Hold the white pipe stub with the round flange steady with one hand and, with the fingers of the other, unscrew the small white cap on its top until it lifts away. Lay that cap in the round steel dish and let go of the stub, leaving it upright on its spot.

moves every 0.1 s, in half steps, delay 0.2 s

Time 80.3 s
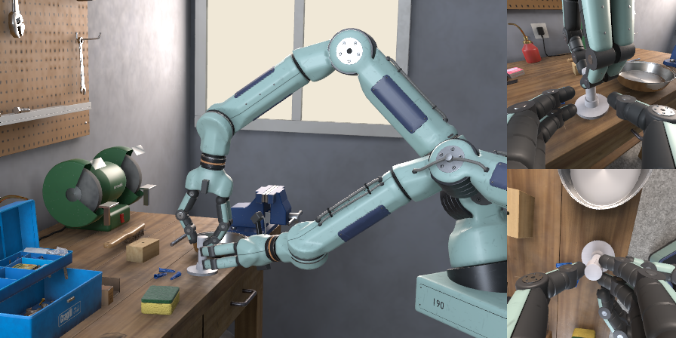C509 R469623722486599506597515479017t500481676i515520678m485520678e553510699 L477631715429526565567500574048t500536677i515466678m485466678e599571643

L478510521t500495500i500505500m500505500e476548477
L484506515e478534476
L490502506t500495500i500505500m500505500e489522487
Lt500495500i500505500m500505500e497510497
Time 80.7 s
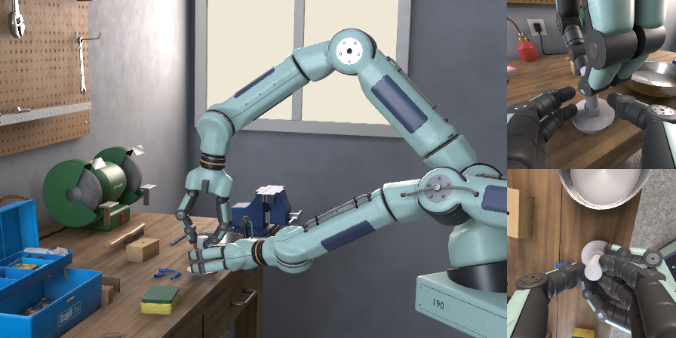C509 R469623722486599506597515479017t500481676i515520678m485520678e553510699 L471635720429526565567499574043t500533677i515468678m485468678e594581639

L500500500t500495500i500505500m500505500
Lt500495500i500505500m500505500
Lt500495500i500505500m500505500
Rt500510497i500489496 Lt500495500i500505500m500505500
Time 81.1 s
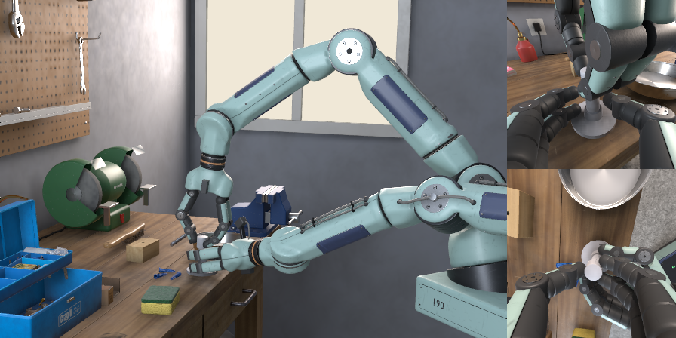C509 R469623722486599506597515479017t500481676i515520678m485519678e553510699 L470635720429526565567499574031t500527677i515474678m485474678e593582638

Lt500495500i500505500m500505500
Lt500495500i500505500m500505500
Rt500512495i500488495m500489496 Lt500501500i500505500m500500499
Rt500518492i500483493m500484494 Li500505500m500500499
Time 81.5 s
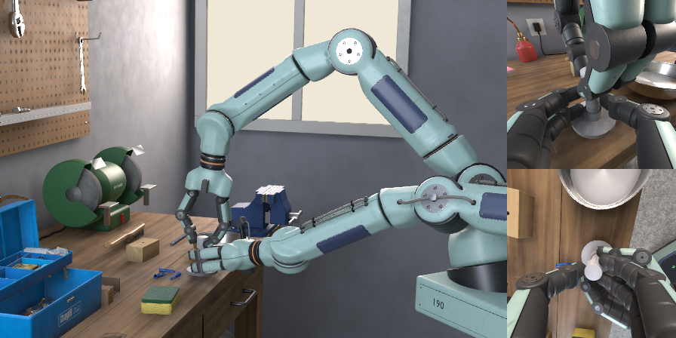C509 R469623722486599506597515479017t500481676i515520678m485519678e553510699 L471635720429526565567499574021t500523677i515480678m485479678e593582638

R500500500500498500500t500519492 Li500505500
R500500500500490500500 Lt500487496i500506498m500509498
R500498500500478500500 Lt500476491i500513494m500517495
R500498500500468500500 Lt500469485i500520490m500522491
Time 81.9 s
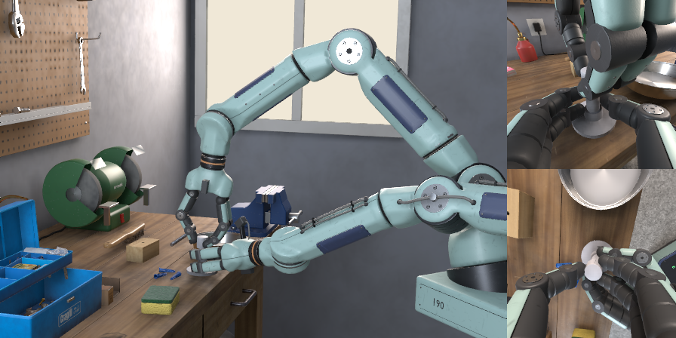C509 R469623722486599506597515480016t500481676i515520678m485519678e553510699 L470635720429526565567499574021t500524677i515484679m485479678e593582638

R500498500500462500500e509502522 Lt500471486
R501498502500460500500 Lm500522492
R501500502500458500500 Lm500521493
R500500500500460500500 Lt500471486i500519492
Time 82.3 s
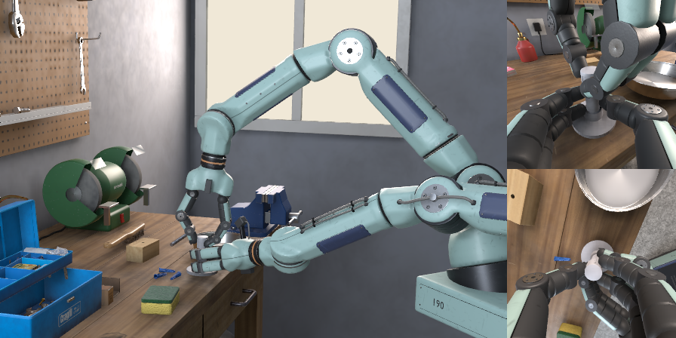C509 R469622722486599502599514503016t500481676i515520678m485519678e555510703 L470635720429526565567499574016t500521677i515485677m485481677e593582638

R500498500499466503500
R498498501499478503500
hold
hold
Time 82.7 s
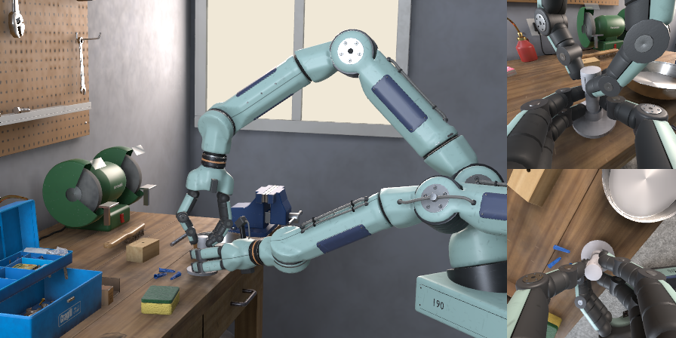C509 R469622722485599498595515528016t500481676i515520678m485519678e555511706 L470635720429526565567500574016t500521677i515485677m485481677e594582638

hold
hold
R500500500504478500500t500515494i500486495m500487495
R499498498508454499500t500513496i500488496m500489496
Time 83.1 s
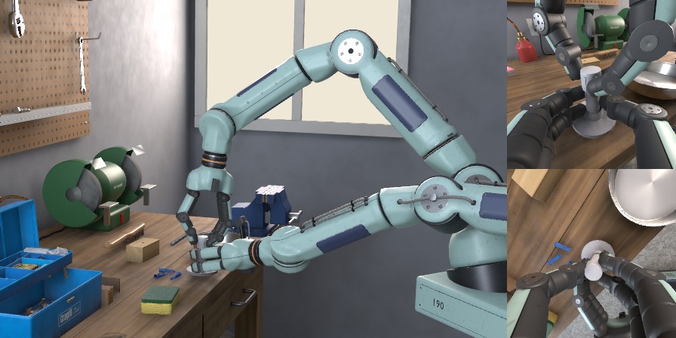C509 R469622722485599498594515530016t500481676i515520678m485519678e555511706 L470635720429526565567500574016t500521676i515485677m485481677e593582638

R499498498513432499500t500511496i500489496m500490496
R500500500513418499500t500510497m500491497
R500500500513412499500t500509497i500490497m500492497
R500500500513410499500t500508497i500491497
